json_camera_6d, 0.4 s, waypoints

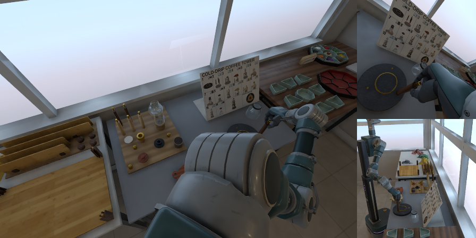R 445 24 779, -1 59 81, -11 -81 58, 7, tips 15 32 125, 15 63 126, 6 45 69, -10 42 62, -21 41 56. Base. Head -61 53. Camera 804, 0 -60 -80
{"arm": {"position": [0.445, 0.024, 0.779], "rotation": [-0.994, 0.088, -0.070, -0.113, -0.806, 0.582], "gripper": 0.007, "thumb": [0.015, 0.032, 0.125], "index": [0.015, 0.063, 0.126], "middle": [0.006, 0.045, 0.069], "ring": [-0.010, 0.042, 0.062], "little": [-0.021, 0.041, 0.056]}, "base": [0.000, 0.000, 0.000], "head": [-1.070, 0.921]}

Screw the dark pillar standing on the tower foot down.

{"arm": {"position": [0.444, 0.024, 0.779], "rotation": [-0.994, 0.088, -0.071, -0.113, -0.805, 0.582], "gripper": 0.008, "thumb": [0.002, 0.033, 0.125], "index": [0.027, 0.063, 0.125], "middle": [0.006, 0.045, 0.069], "ring": [-0.010, 0.042, 0.062], "little": [-0.021, 0.041, 0.055]}, "base": [0.000, 0.000, 0.000], "head": [-1.069, 0.921]}
